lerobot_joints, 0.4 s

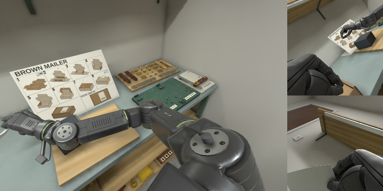R joints 54 32 -71 104 137 37 -93, 614 12 194, 84 34 -42, 31 34 89, 0, tips 13 35 103, 20 45 105, 5 42 105, -8 36 47, -18 35 43. L joints 104 114 -105 121 133 -47 -53, 371 370 183, 25 -34 -91, -69 59 -42, 0, tips 12 -35 104, 18 -42 105, 3 -41 105, -10 -42 102, -23 -44 92. Torso joints 672. Base. Head -50 40. Camera 107 -64 552, 49 -59 -64, -77 -64 0
{"right_j1.pos": 53.7, "right_j2.pos": 31.6, "right_j3.pos": -71.4, "right_j4.pos": 103.8, "right_j5.pos": 137.3, "right_j6.pos": 37.2, "right_j7.pos": -93.5, "right_grip.pos": 0, "right_thumb_x.pos": 12.7, "right_thumb_y.pos": 34.9, "right_thumb_z.pos": 103.5, "right_index_x.pos": 19.6, "right_index_y.pos": 44.7, "right_index_z.pos": 104.8, "right_middle_x.pos": 5.1, "right_middle_y.pos": 42.3, "right_middle_z.pos": 104.9, "right_ring_x.pos": -8.1, "right_ring_y.pos": 36.2, "right_ring_z.pos": 46.9, "right_little_x.pos": -18.3, "right_little_y.pos": 35.0, "right_little_z.pos": 42.5, "left_j1.pos": 103.5, "left_j2.pos": 114.4, "left_j3.pos": -104.6, "left_j4.pos": 120.7, "left_j5.pos": 132.6, "left_j6.pos": -46.8, "left_j7.pos": -52.7, "left_grip.pos": 0, "left_thumb_x.pos": 12.2, "left_thumb_y.pos": -34.5, "left_thumb_z.pos": 104.2, "left_index_x.pos": 17.7, "left_index_y.pos": -42.4, "left_index_z.pos": 105.4, "left_middle_x.pos": 3.1, "left_middle_y.pos": -40.9, "left_middle_z.pos": 104.9, "left_ring_x.pos": -10.4, "left_ring_y.pos": -41.9, "left_ring_z.pos": 102.1, "left_little_x.pos": -22.8, "left_little_y.pos": -43.9, "left_little_z.pos": 92.2, "t1.pos": 671.7, "forward.pos": 0.0, "left.pos": 0.0, "turn_left.pos": 0.0, "pan.pos": -49.9, "tilt.pos": 40.0}

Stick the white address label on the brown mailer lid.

{"right_j1.pos": 55.2, "right_j2.pos": 11.5, "right_j3.pos": -73.8, "right_j4.pos": 91.2, "right_j5.pos": 137.8, "right_j6.pos": 56.8, "right_j7.pos": -103.1, "right_grip.pos": 0, "right_thumb_x.pos": 13.0, "right_thumb_y.pos": 45.0, "right_thumb_z.pos": 99.5, "right_index_x.pos": 18.1, "right_index_y.pos": 39.7, "right_index_z.pos": 102.4, "right_middle_x.pos": 4.5, "right_middle_y.pos": 35.4, "right_middle_z.pos": 101.0, "right_ring_x.pos": -8.2, "right_ring_y.pos": 36.0, "right_ring_z.pos": 47.0, "right_little_x.pos": -17.8, "right_little_y.pos": 34.5, "right_little_z.pos": 42.9, "left_j1.pos": 103.5, "left_j2.pos": 114.5, "left_j3.pos": -104.5, "left_j4.pos": 120.9, "left_j5.pos": 132.5, "left_j6.pos": -46.7, "left_j7.pos": -52.6, "left_grip.pos": 0, "left_thumb_x.pos": 12.4, "left_thumb_y.pos": -38.0, "left_thumb_z.pos": 103.1, "left_index_x.pos": 17.8, "left_index_y.pos": -39.0, "left_index_z.pos": 104.1, "left_middle_x.pos": 3.2, "left_middle_y.pos": -40.2, "left_middle_z.pos": 104.5, "left_ring_x.pos": -10.4, "left_ring_y.pos": -41.8, "left_ring_z.pos": 102.1, "left_little_x.pos": -22.7, "left_little_y.pos": -43.8, "left_little_z.pos": 92.2, "t1.pos": 671.8, "forward.pos": 0.0, "left.pos": 0.0, "turn_left.pos": 0.0, "pan.pos": -49.9, "tilt.pos": 40.0}
